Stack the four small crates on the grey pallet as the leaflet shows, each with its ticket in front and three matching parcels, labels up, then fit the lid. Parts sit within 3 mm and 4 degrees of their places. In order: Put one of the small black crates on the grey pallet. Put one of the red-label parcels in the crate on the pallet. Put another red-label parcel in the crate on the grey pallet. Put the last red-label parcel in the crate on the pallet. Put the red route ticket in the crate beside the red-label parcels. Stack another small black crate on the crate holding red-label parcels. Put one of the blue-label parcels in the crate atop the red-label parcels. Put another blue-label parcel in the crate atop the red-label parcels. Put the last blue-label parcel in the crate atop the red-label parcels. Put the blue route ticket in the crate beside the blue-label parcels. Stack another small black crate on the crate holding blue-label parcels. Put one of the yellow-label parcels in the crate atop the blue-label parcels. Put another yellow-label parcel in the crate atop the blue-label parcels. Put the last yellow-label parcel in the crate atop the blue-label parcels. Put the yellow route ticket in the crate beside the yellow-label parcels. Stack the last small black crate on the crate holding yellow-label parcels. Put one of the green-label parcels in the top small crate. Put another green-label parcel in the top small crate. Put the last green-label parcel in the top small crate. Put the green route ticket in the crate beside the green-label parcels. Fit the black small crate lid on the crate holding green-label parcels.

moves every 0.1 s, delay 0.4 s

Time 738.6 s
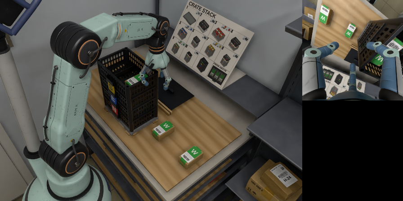C546 R505699466504600495438506578077t500453647i540524647m460524647e449610405

R504551498501500501500
R504550498502500501500
R503550498
R502547499501500500500
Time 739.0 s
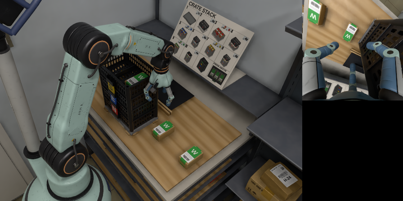C546 R508720464502600498438503578077t500453647i540524647m460524647e455613410

R501543500
R500532500
R500519500
R499509499
